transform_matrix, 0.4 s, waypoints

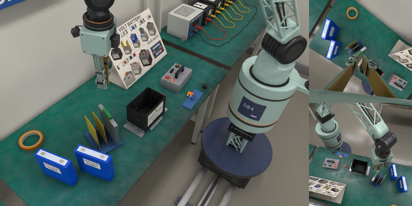R 716 -468 320, 0 -8 -100, -89 -45 3, 16. Base. Camera 1181 75 932, -58 -38 -72, -58 81 3
matrix: 0.450 -0.893 0.002 0.716 -0.890 -0.449 -0.077 -0.468 0.070 0.033 -0.997 0.320; gripper: 0.016
base: 0.000 0.000 0.000

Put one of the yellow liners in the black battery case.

matrix: -0.007 -1.000 -0.020 0.753 -0.958 0.013 -0.286 -0.458 0.287 0.017 -0.958 0.294
